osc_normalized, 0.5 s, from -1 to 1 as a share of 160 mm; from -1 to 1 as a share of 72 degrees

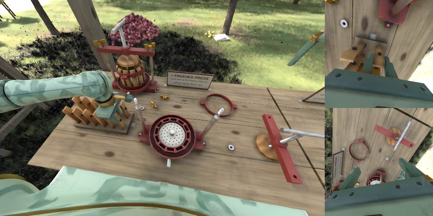R 470 -384 1172, 0 0 -100, -83 -56 0, 110. L 368 257 926, 0 0 -100, -100 0 0, 29. Base. Head 9 54. Camera 136 11 1369, 58 9 -81, 15 -99 0

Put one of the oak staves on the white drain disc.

[0.000, 0.000, 0.000, 0.000, 0.000, 0.000, -1.00, 0.032, -0.067, 0.352, 0.000, 0.000, 0.000, 1.00, 0.000, 0.000, 0.000, 0.000, 0.000]
